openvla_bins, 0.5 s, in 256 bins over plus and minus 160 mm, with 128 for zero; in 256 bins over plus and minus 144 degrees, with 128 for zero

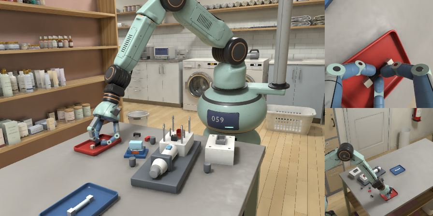R -222 125 858, -23 95 -21, -97 -24 0, 12, tips 0 -15 132, 10 6 130, -13 8 132. Base. Camera 1145, -3 -97 -26

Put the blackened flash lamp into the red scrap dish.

128 113 123 128 128 128 28 128 128 128 129 128 128 128 128 128 128 128 128
